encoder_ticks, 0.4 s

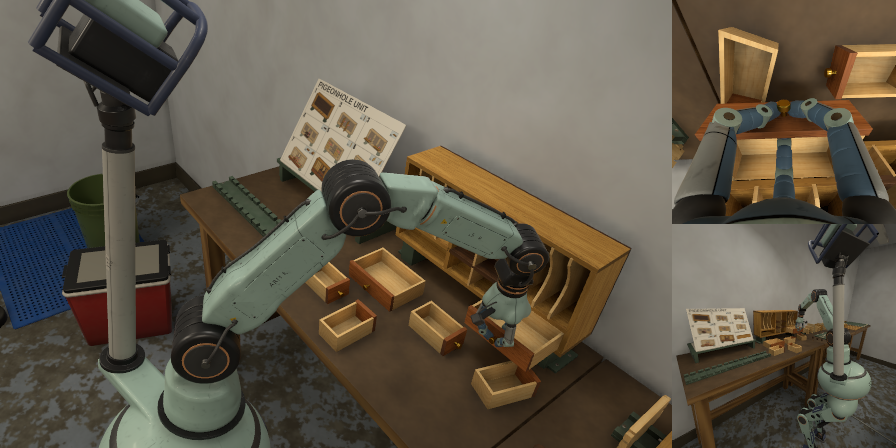R joints 38 30 79 11 60 -91, 457 -344 113, 9 1 -100, 66 74 7, 11, tips 0 -13 145, 12 6 145, -11 7 146. Torso joints 230. Base. Camera -397 -597 943, 63 53 -57, 68 -73 6
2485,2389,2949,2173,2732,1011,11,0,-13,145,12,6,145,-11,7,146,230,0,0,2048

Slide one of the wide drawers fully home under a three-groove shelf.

2469,2438,2857,2167,2769,1036,0,0,2,137,-9,-3,132,9,-6,131,230,0,0,2048
